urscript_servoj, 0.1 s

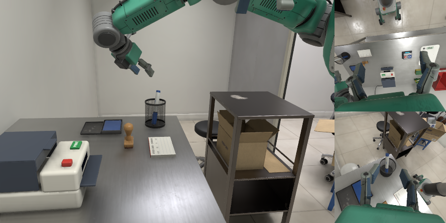R joints 111 -8 -28 56 -11 -90 -53, 551 -467 1122, -55 -54 -64, -70 72 0, 51. L joints 146 0 61 89 -31 -75 65, 400 -33 1305, 0 0 -100, 0 100 0, 116. Torso joints 438. Camera 667 404 1280, -22 -92 -33, -98 22 3
servoj([1.9418, -0.1367, -0.4969, 0.9778, -0.1945, -1.5627, -0.9301]) # right
rq_move(143) # right
servoj([2.5454, 0.0012, 1.0657, 1.5476, -0.5362, -1.3154, 1.1301]) # left
rq_move(0) # left
set_torso([0.438])

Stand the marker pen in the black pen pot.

servoj([1.9586, -0.1368, -0.4977, 0.9415, -0.1998, -1.6140, -0.9472]) # right
servoj([2.5449, 0.0004, 1.0658, 1.5466, -0.5361, -1.3156, 1.1300]) # left
